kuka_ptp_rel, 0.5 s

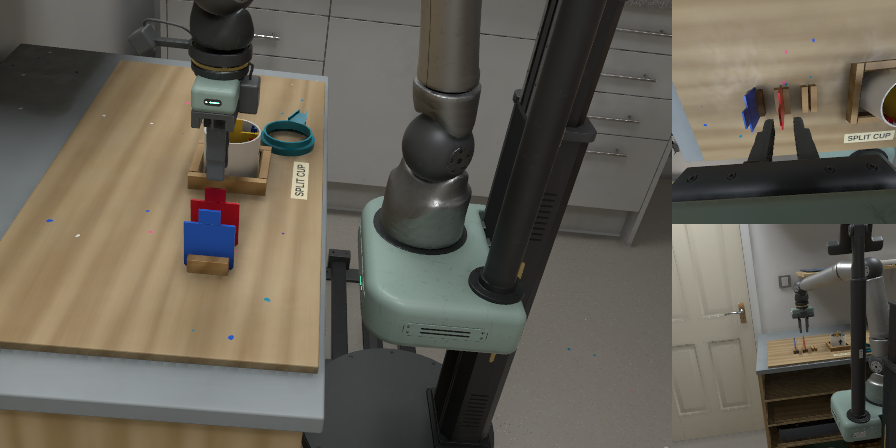R joints -33 5 9 102 -1 73 42, 361 278 131, 0 0 -100, 0 -100 0, 23. Torso joints 336. Camera 267 1041 569, -6 -83 -55, -99 0 12

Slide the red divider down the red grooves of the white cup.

PTP_REL {A1 -0.18, A2 0.28, A3 0.15, A4 0.03, A5 -0.06, A6 -0.30, A7 0.35}
